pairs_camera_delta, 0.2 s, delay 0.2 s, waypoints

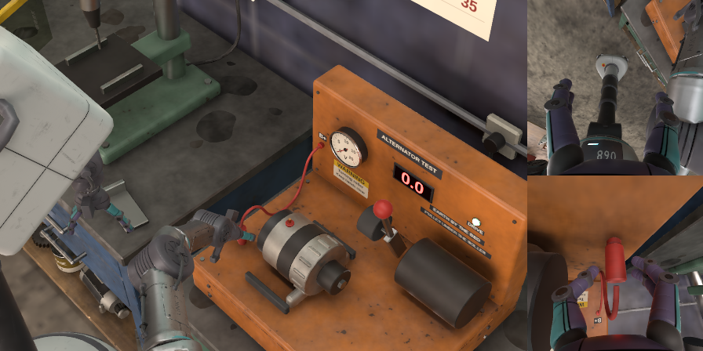R -47 117 1735, 31 10 94, -89 -31 33, 34, tips 0 -23 96, 8 22 97, -8 22 97. L -276 87 1410, 4 68 74, 100 0 -5, 83, tips 0 50 96, 8 -49 97, -8 -49 97. Camera 1394, -4 -68 -74

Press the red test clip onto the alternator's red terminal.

R: position x=+1 y=+1 z=+4 grip=-15 thumb thumb_x=+0 thumb_y=+8 thumb_z=+0 index index_x=+0 index_y=-8 index_z=+0 middle middle_x=+0 middle_y=-8 middle_z=+0 | L: position x=+0 y=+0 z=+0
